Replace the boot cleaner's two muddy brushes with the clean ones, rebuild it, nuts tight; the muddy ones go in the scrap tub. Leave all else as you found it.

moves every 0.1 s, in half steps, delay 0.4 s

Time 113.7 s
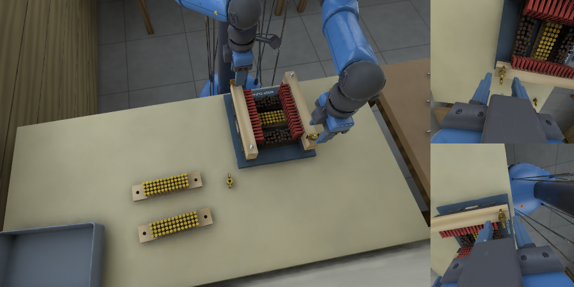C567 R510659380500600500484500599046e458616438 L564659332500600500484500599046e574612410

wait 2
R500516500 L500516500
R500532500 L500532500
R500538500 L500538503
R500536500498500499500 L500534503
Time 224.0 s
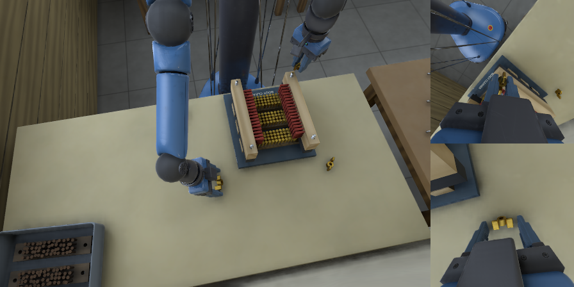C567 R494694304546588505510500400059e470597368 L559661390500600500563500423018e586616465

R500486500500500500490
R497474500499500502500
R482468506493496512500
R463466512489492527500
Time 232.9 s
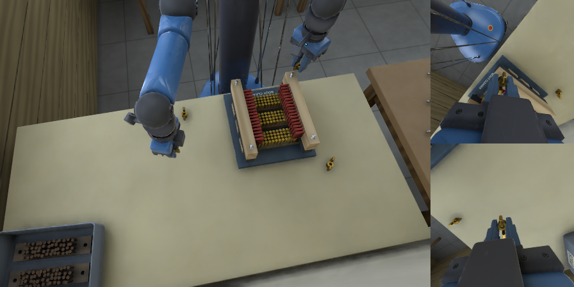C567 R465669323499600500492500400018e471615402 L559661390500600500563501423018e586615465

R617474513501404498500
R609478514501410498500
R594486513500420497500
R565500508500444497500
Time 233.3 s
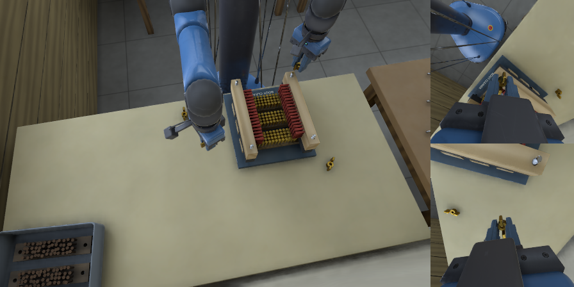C567 R491664326499600500563500422018e476615404 L559661390500600500563500423018e586616464

R538510504500470500500
R517510501500486500500
hold
hold
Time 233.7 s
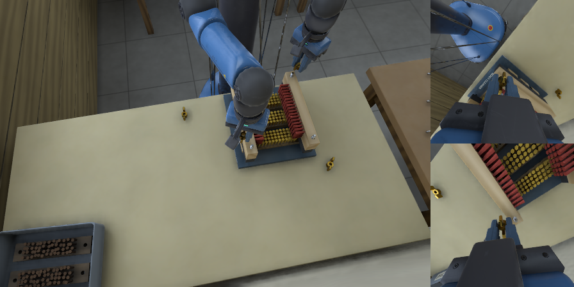C567 R512660329499600500596501473018e483614402 L559661390500600500563500423018e586616464

hold
R498500483 L487500490
R498502468 L476502481
R498504470 L480506484
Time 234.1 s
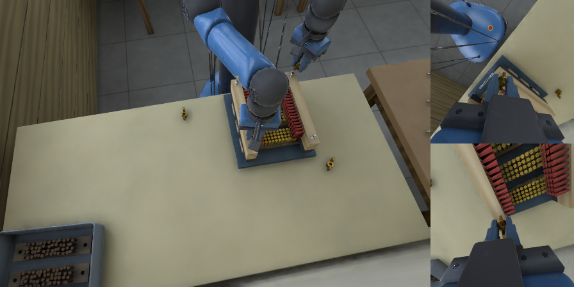C567 R520661330500600500600500495018e485614401 L559661390500600500563500423018e586616465

R498506483 L489508489
R498510493 L495510496
R500512500498502499500 L499512502498502499500
R502516501498512499500 L500516503498512499500
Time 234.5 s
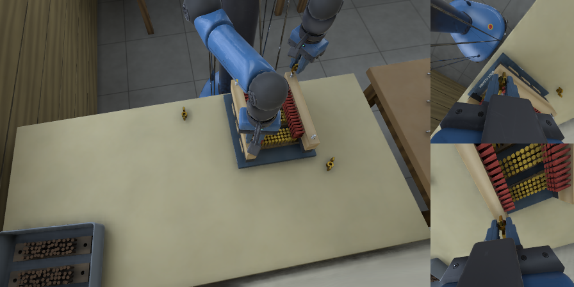C567 R519661327500600500600500494018e486613398 L557661388500600500563500423018e585616462

R500518500500528500500 L502518501500526500500
R500514500500560500500 L500514500500558500500
R498504499500588500500 L500506500500588500500
R500500500500598500500 L499502502500598500500
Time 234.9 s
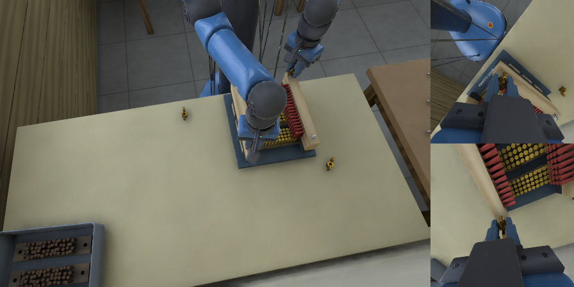C567 R519663324500600500600500494018e486612397 L555663387500600500563500423018e585616460

R500500500500590500500 L499502502500592500500
R500500500500554500500 L499502502500556500500
R500500500500518500500 L499502502500518500500
R500500500500504500500
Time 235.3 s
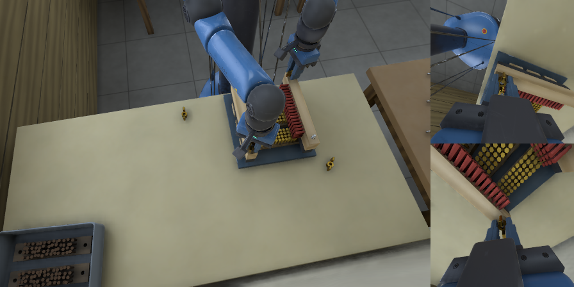C567 R519666324500600500588500452018e486612397 L555666387500600500525500403018e585616461

hold
hold
L500500500
hold
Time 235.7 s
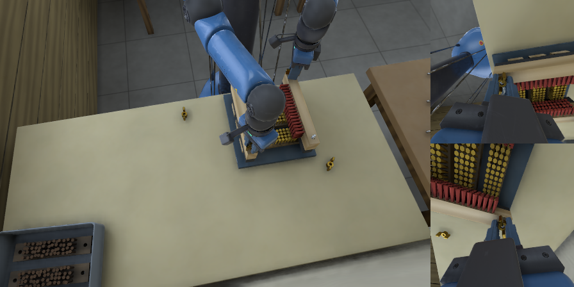C567 R519667324500600500560500420018e486612397 L555666387500600499482499402018e585616461

hold
hold
R500500500500500500528 L500500500500500500528
hold
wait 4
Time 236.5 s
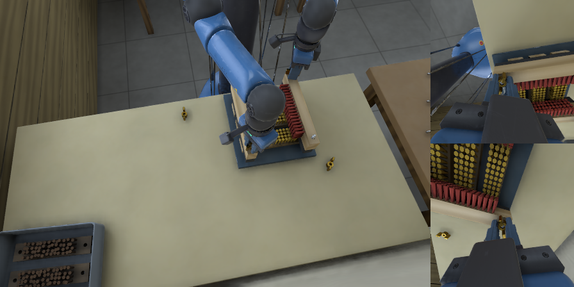C567 R519667324500600500559500420018e486612397 L555666387500600500482500402018e585616461

hold
hold
R497500500
R487498497500498500500 L509498495500498500500
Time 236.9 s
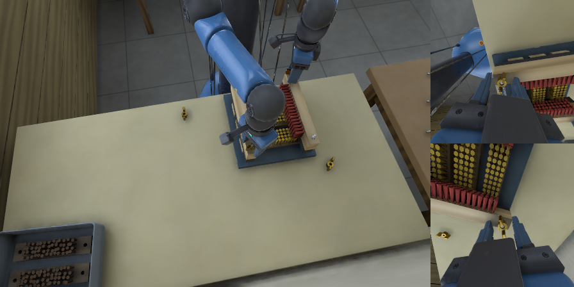C567 R519667324500600500559500420046e486612397 L555667387500600500482500402046e585616461

R472496493500494500500 L524498486500496500500
R464494494500492500500 L529496477500494500500
R460494499500492500500 L528494471500492500500
R463498509500492500500 L518496468501492498500
R470500522500492500500 L504498465501492498500
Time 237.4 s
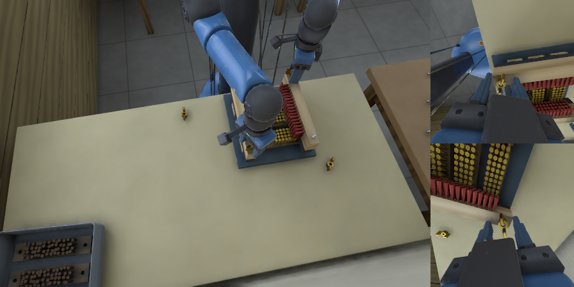C567 R517666324500600500560500420046e485612397 L557666386500600500483500401046e585616461

R482500532500494500500 L488498467500492500500
R498500539502494501500 L473498473498492499500
R519500543502492501500 L456500485498492499500
R537500544500492500500 L443500498499494502500
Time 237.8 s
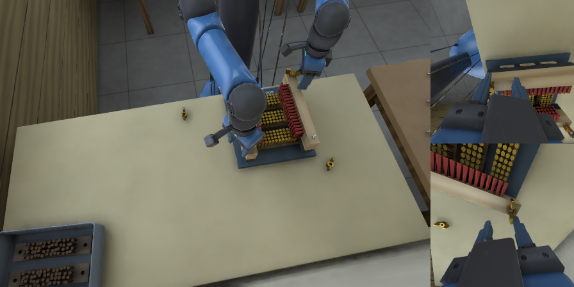C567 R509665324501600500565499424046e482613399 L562666380500600501489501401046e582617457

R544500532500492500500 L447498512499494502500
R543500513500492500500 L463498522500492500500
R536500493500492500500 L481500531500492500500
R530498478500492500500 L497500536502492501500
